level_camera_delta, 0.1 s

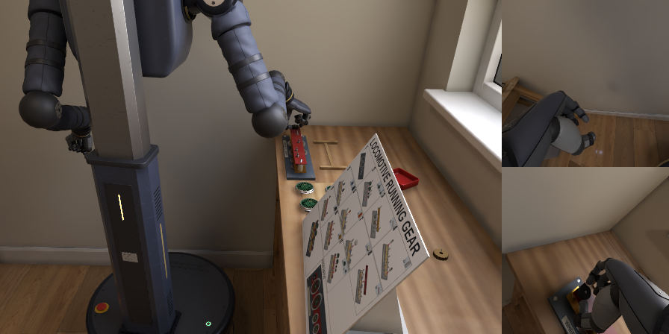R 167 609 1377, 1 100 0, 90 0 44, 18, tips 15 24 106, 17 70 108, 6 43 67, -10 42 59, -22 41 53. L -590 711 1340, 0 100 0, 59 0 -81, 10, tips 15 -29 124, 15 -64 126, 6 -44 74, -10 -40 66, -22 -39 59. Base. Camera 1418, 0 49 87, 100 -1 0

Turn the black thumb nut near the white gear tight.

R500499501501492500501t500500500i500500500m500500506r500500504l500499503 L500500500t500500500i500500499m500500499r500500500l500500500 B500500500
